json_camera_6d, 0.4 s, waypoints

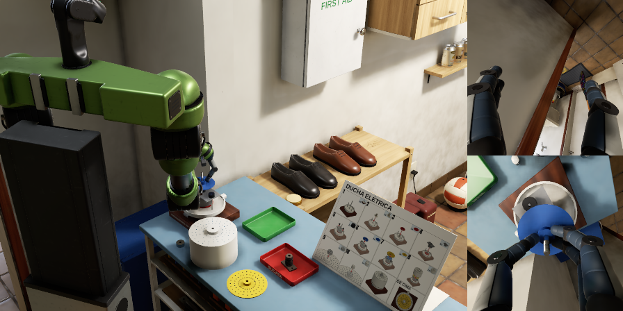R -117 91 2074, 1 87 49, -97 13 -21, 17, tips 0 -17 144, 12 17 146, -12 17 146. L -836 -44 2183, -20 56 81, -37 72 -59, 126, tips 0 75 145, 12 -74 147, -12 -74 147. Base. Camera 2129, -2 -87 -49
{"right": {"position": [-0.117, 0.091, 2.074], "rotation": [0.244, 0.470, -0.848, -0.970, 0.128, -0.208], "gripper": 0.017, "thumb": [0.000, -0.017, 0.144], "index": [0.012, 0.017, 0.146], "middle": [-0.012, 0.017, 0.146]}, "left": {"position": [-0.836, -0.044, 2.183], "rotation": [0.909, 0.412, -0.065, -0.368, 0.721, -0.587], "gripper": 0.126, "thumb": [0.000, 0.075, 0.145], "index": [0.012, -0.074, 0.147], "middle": [-0.012, -0.074, 0.147]}, "base": [0.000, 0.000, 0.000]}

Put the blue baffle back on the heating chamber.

{"right": {"position": [-0.117, 0.103, 2.081], "rotation": [0.244, 0.471, -0.848, -0.970, 0.128, -0.208], "gripper": 0.002, "thumb": [0.000, -0.006, 0.140], "index": [0.012, 0.008, 0.142], "middle": [-0.012, 0.007, 0.143]}, "left": {"position": [-0.836, -0.043, 2.184], "rotation": [0.909, 0.412, -0.064, -0.368, 0.721, -0.587], "gripper": 0.126, "thumb": [0.000, 0.075, 0.145], "index": [0.012, -0.074, 0.147], "middle": [-0.012, -0.074, 0.147]}, "base": [0.000, 0.001, 0.000]}
